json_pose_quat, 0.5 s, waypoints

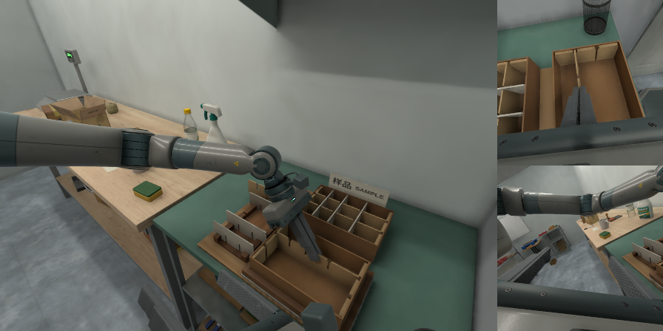R 349 -60 230, -3 99 -13, 83 -5 -56, 128. L 649 -99 72, 6 -58 -81, -100 -10 0, 2. Camera 266 -288 573, 58 63 -51, 71 -70 -4
{"right": {"position": [0.349, -0.060, 0.230], "rotation": [0.589, -0.659, -0.359, -0.298], "gripper": 0.128}, "left": {"position": [0.649, -0.099, 0.072], "rotation": [0.204, 0.705, -0.640, 0.227], "gripper": 0.002}}

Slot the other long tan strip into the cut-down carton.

{"right": {"position": [0.350, -0.059, 0.230], "rotation": [0.588, -0.659, -0.361, -0.298]}, "left": {"position": [0.648, -0.099, 0.078], "rotation": [0.205, 0.708, -0.637, 0.226], "gripper": 0.017}}
